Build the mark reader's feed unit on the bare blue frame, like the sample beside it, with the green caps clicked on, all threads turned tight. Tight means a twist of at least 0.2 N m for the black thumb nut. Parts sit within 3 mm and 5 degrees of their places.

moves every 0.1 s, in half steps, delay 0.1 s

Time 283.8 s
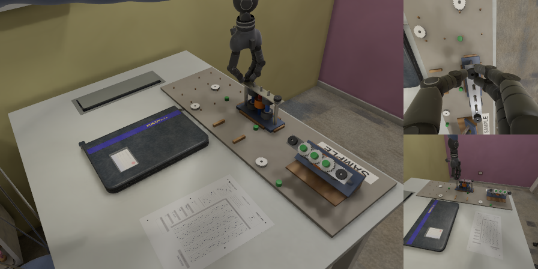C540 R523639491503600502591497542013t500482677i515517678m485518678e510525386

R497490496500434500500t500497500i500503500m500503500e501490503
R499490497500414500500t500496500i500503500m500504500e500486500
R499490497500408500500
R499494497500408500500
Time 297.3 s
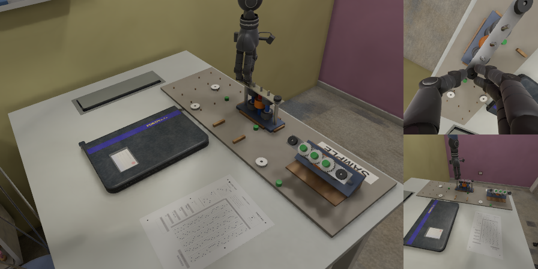C540 R525639492498600498443497418014t500481676i515517677m485517677e509515393

R498496495500596500500
R498496495500594500500
R498498495500594500500
R497496496500596500500e499508497
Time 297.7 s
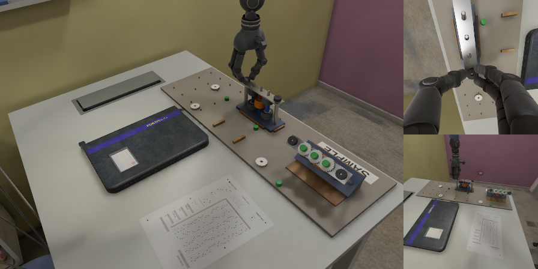C540 R525639491497600500403497478013t500481676i515517677m485518677e509519390

R495498496500594500500
R495498496500594500500
R495496496502594501500
R495498496502594501500
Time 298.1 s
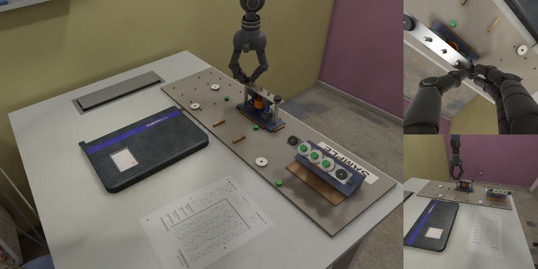C540 R525639491497600502412497548013t500481676i515517677m485518677e510521387

R495498496500592500500e500510496
R495498497500590500500
R494498499500590500500
R494498499500590500500
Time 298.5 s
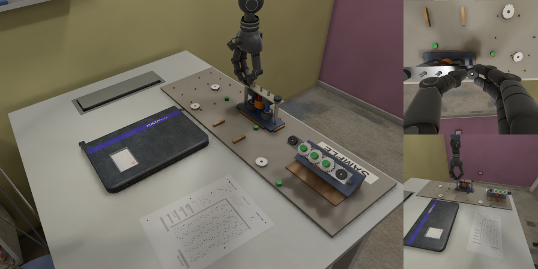C540 R525639491499600503465497593013t500482676i515517677m485518677e510523385

R494498499500590500500e498508504
R494498499500590500500
R494498499500590500500
R494498499500592500500
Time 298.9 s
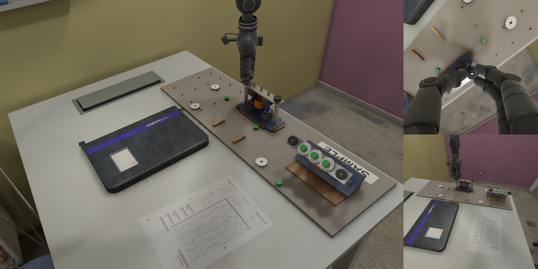C540 R524639491501600503533497594013t500482676i515517677m485518677e510524385

R494498499500592500500e498506510
R496498500502590501500
R496498500500588500500
R496498500500560500500
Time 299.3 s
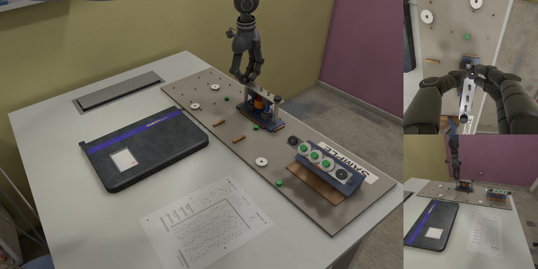C540 R524639491502600502586497551013t500482676i515517677m485518677e510526386

hold
hold
Rt500507497i500496499
R496494498500492500500t500503499i500498499m500497499
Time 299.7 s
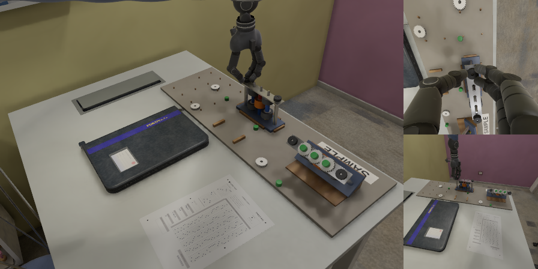C540 R523639491503600502590497542013t500482676i515517677m485518677e510526386

R497492496500460500500t500499500i500501500m500501500
R499490497500424500500t500498500i500501500m500502500
R499490497500408500500t500497500i500502500m500503500e500490500
R499492497500408500500e500486504
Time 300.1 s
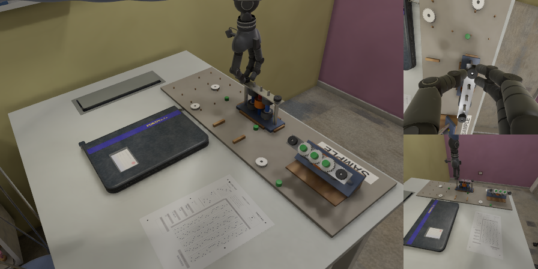C540 R524638491502600503560497580017t500480676i515519678m485520677e510525384

R499494497500410500500
R501496498501410498500t500499500
R501496498501408498500t500498500
R501496498500408500500i500501500
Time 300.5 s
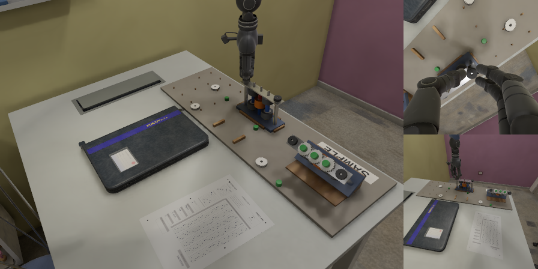C540 R524638491500600504495496600020t500478676i515521678m485521678e510523384

R501496498500410500500
R500496500500410500500e498492519
R500496500498410499500
R499494502501408498500
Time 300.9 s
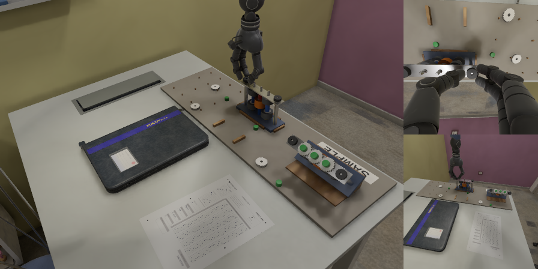C540 R525638491498600502432497573022t500477676i515521678m485521678e510521386

R497496501501408498500m500501500
R498496499500406500500
R499496502500406500500e496492522
R499496502501406498500
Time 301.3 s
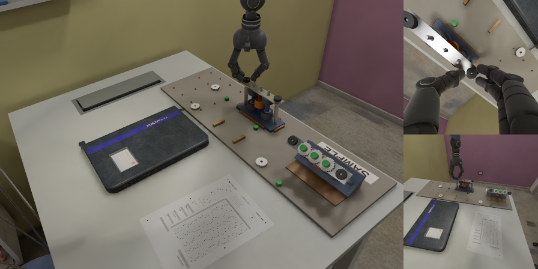C540 R525638491496600501401496510022t500477676i515521678m485522678e510519388

R496496503499406497500
R496496500498406499500e495490529
R496496500500404500500
R496494503500406500500
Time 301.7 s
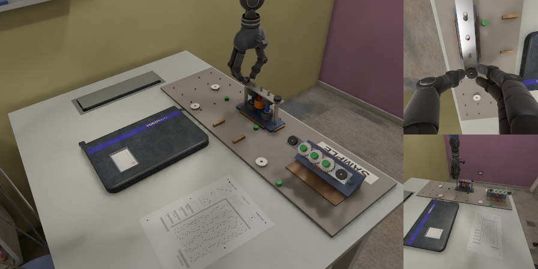C540 R525638492497600499419497441022t500477676i515521678m485522678e509516391

R496498500500406500500
R496496500501404498500e498490514
R496496498501402498500
R495496497500402500500
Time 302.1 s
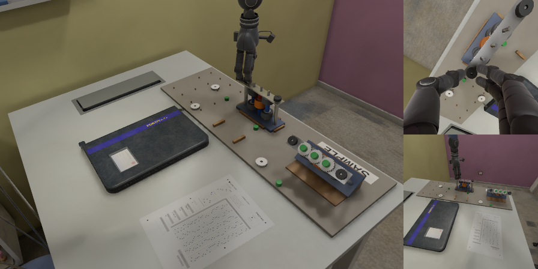C540 R525638492499600498481498402022t500477676i515521678m485522678e509514393

R494496499500402500500
R494496499500402500500e497486512
R495496497501402498500
R495496496501402498500
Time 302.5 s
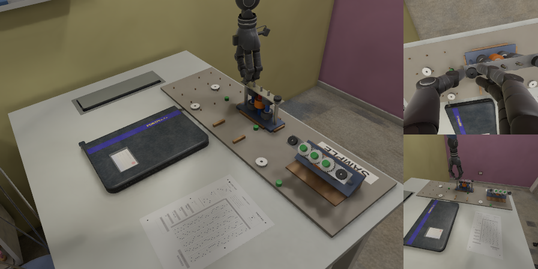C540 R524638492502600498554498416022t500477676i515521678m485522678e509511394

R495500496498404499500
R495504496498412499500
R496500498500446500500
Rm500500501
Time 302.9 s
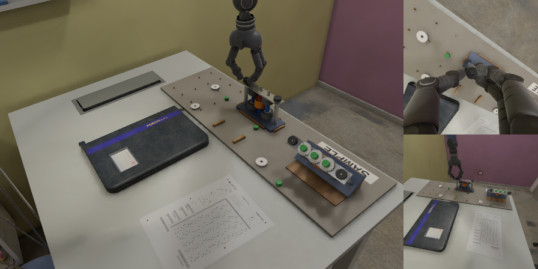C540 R523639492503600499592497461022t500477676i515521678m485522677e509509393

R499498497500498500500
R496498498
Rt500503500i500497500m500497500
Rt500504500i500496500m500495500
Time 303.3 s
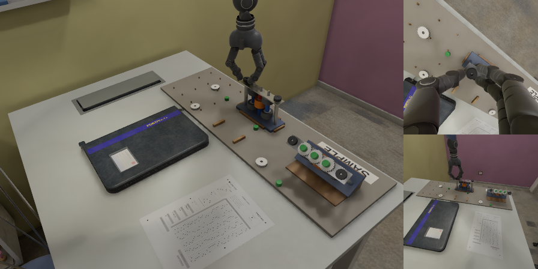C540 R523639492503600499593497462021t500477676i515521678m485521678e509510394

Rm500495500
Rt500499500i500501500m500495500
Rt500502499i500498499m500498499
R498496499t500506498i500495499m500496498
R498496499500506500500t500507498i500495499
R498496499500540500500t500505498i500497499e500504509
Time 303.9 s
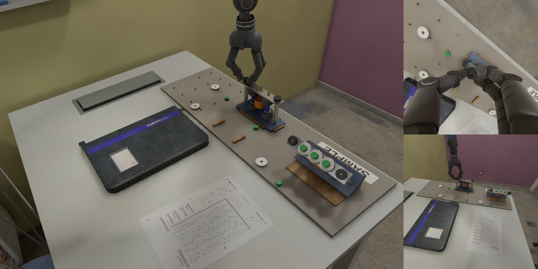C540 R523639491503600499592497461016t500480676i515519678m485518678e509510393

R498496499502578501500t500506498i500497498
R500496500500594500500i500496498m500495498
R500496500500598500500t500507498i500495499e499516513
R500496500501598498500t500508497i500494499m500494498
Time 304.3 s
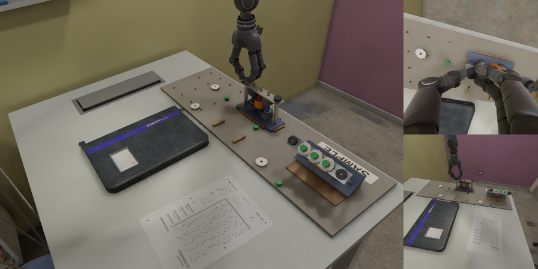C540 R524639492501600498556497417016t500480676i515518677m485517678e509512394

R500496500501598498500
R501496498500598500500t500509497i500494498m500493498
R501496498500600500500e498516508
R501496498500598500500
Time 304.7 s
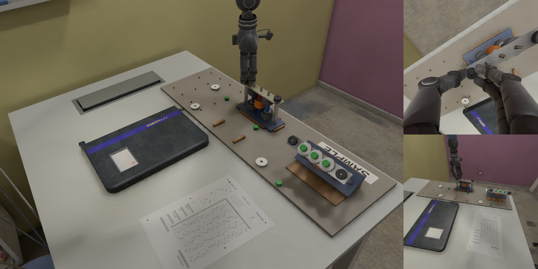C540 R524639492500600497484497401014t500480676i515517678m485517678e509515394

R500496496500598500500
R500496496502596501500e502514496
R500496496502594501500
R498496495500594500500
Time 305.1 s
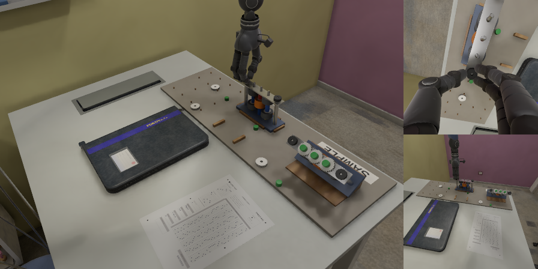C540 R525639492497600499421497439014t500481676i515518678m485517678e509517391

R498496495500594500500
R498496495500594500500e501512498
R496496494500594500500
R495496496500594500500
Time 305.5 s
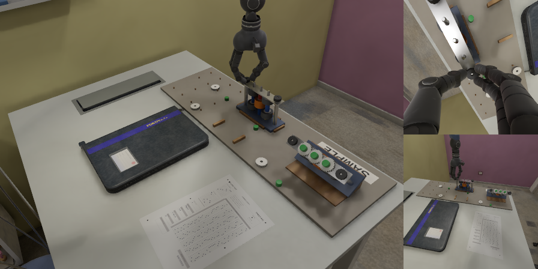C540 R525639491497600501400497507014t500481676i515517677m485517678e510520389

R495496496500596500500
R495496496500594500500e500510496
R495496496500590500500
R495496497500590500500
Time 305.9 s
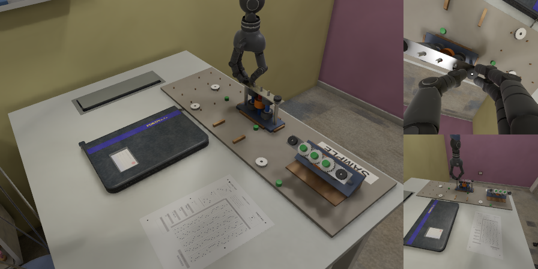C540 R525639491498600503430497571014t500481676i515517677m485517678e510522386

R493498497500590500500
R493498497502592501500e501508503
R495496497502592501500
R494496499500590500500
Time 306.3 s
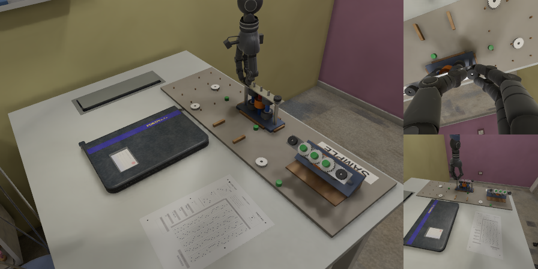C540 R524639490500600504492496600014t500481676i515517677m485517678e510523384

R494498499500590500500
R494498499500590500500
R494498499500590500500e497510512
R496498500500590500500
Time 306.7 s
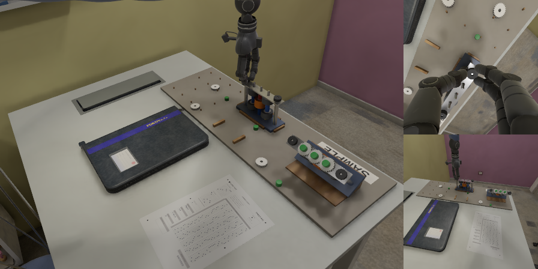C540 R524639491502600503558496582014t500481676i515518677m485518678e510526385

R496498500500588500500
R496498500500556500500
R496498498500520500500
hold
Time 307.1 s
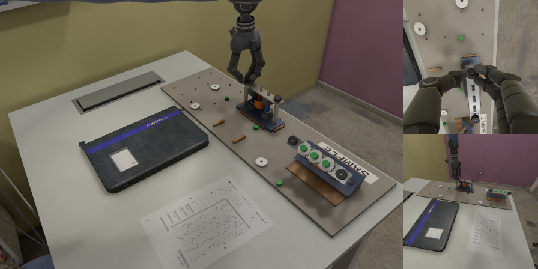C540 R524639491503600501590497543014t500482676i515518677m485517678e510527386

hold
R496496498t500504498i500497499m500496498
R496494498500492500500t500501500i500499500m500499500
R497490496500460500500t500499500i500501500m500501500e501492503
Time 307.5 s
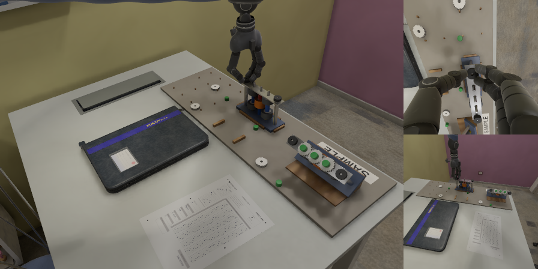C540 R524639491503600502590497544014t500481676i515518678m485518678e510527386

R497488496500426500500t500497500i500502500m500503500e502486501
R499488497500410500500i500502500
R499492497500408500500
R499496497500410500500i500501500
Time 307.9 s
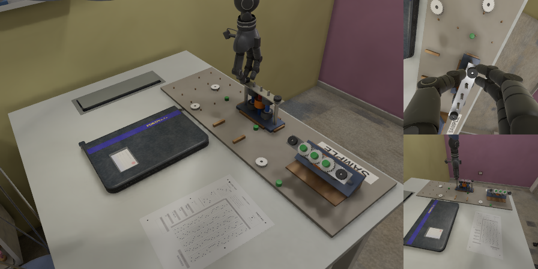C540 R524638491502600503546497588020t500479676i515521678m485521678e510524384

R501496498500410500500t500499500m500502500
R503496499500410500500e499494511
R501496498500408500500t500499501i500501500m500501500
R500496500500408500500t500499501
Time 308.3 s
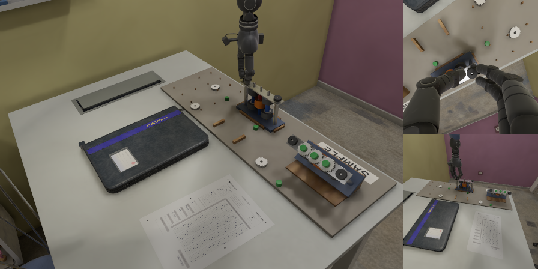C540 R524638491499600503478497598022t500478676i515521678m485522678e510523385

R501496498500410500500
R500496500500410500500e497490516
R498496499501408498500
R499494502501408498500
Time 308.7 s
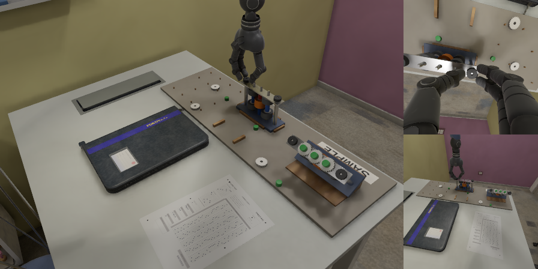C540 R525638491498600502420497560023t500477677i515522678m485522678e510521386

R499496502500408500500
R498496504500408500500
R497496501501406498500e498490523
R497496501499406497500
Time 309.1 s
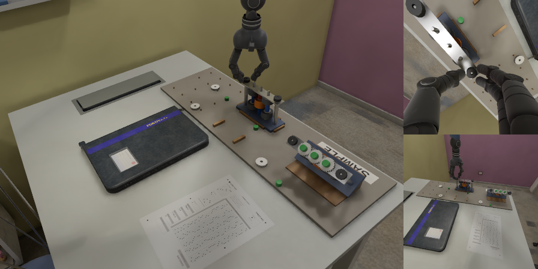C540 R525638491497600501400497494023t500477677i515522678m485522678e510519389

R497496501498404499500
R496498500500404500500
R495496502500406500500
R496494500500404500500e496490518
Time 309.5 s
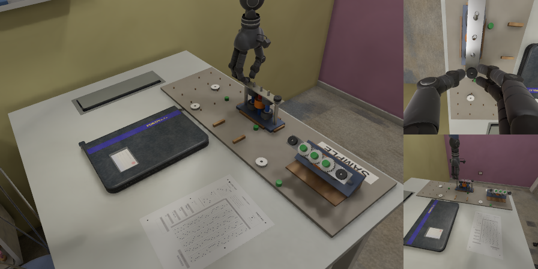C540 R525638492498600498430497428023t500477677i515522678m485522678e509517392

R496494500501404498500
R496496500501406498500
R494496499500406500500e499488517
R495498497498404499500
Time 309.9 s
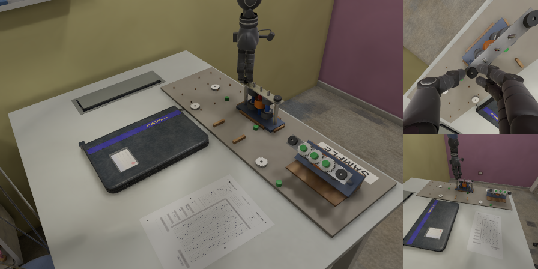C540 R524638492500600498497498400023t500477677i515522678m485522678e509514394

R495496497500406500500
R495496497500406500500
R495498496500406500500
R495504496500408500500e499490506
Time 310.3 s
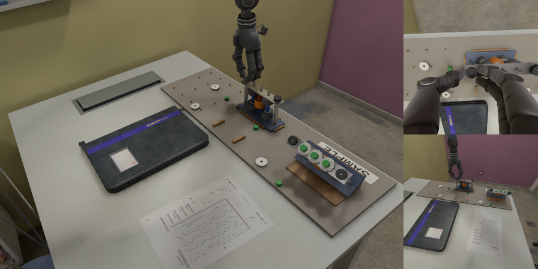C540 R524639492502600498564497423023t500477677i515522678m485522678e509512394

R496502498500436500500
hold
hold
hold
